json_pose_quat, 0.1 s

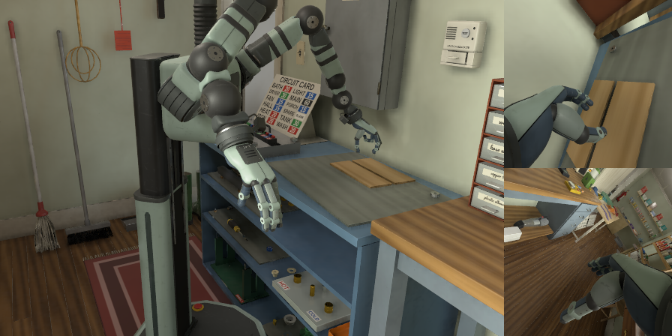R 344 -537 247, -1 0 -100, 77 -64 0, 81, tips 13 -10 103, 18 89 104, 3 90 105, -11 90 102. L 521 352 110, 1 0 -100, -99 -14 -1, 43, tips 13 -12 104, 19 -66 105, 6 -67 105, -8 -34 55. Base. Camera 504 -1194 566, -24 91 -33, 97 26 1
{"right": {"position": [0.344, -0.537, 0.247], "rotation": [0.000, 0.905, 0.426, -0.003], "gripper": 0.081, "thumb": [0.013, -0.010, 0.103], "index": [0.018, 0.089, 0.104], "middle": [0.003, 0.090, 0.105], "ring": [-0.011, 0.090, 0.102]}, "left": {"position": [0.521, 0.352, 0.110], "rotation": [0.002, -0.756, 0.654, -0.002], "gripper": 0.043, "thumb": [0.013, -0.012, 0.104], "index": [0.019, -0.066, 0.105], "middle": [0.006, -0.067, 0.105], "ring": [-0.008, -0.034, 0.055]}, "base": [0.000, 0.000, 0.000]}

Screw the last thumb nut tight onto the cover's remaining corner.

{"right": {"position": [0.345, -0.540, 0.246], "rotation": [-0.001, 0.905, 0.426, -0.002]}, "left": {"position": [0.521, 0.350, 0.110], "rotation": [0.003, -0.757, 0.654, 0.000], "gripper": 0.042}, "base": [0.030, -0.034, -0.094]}
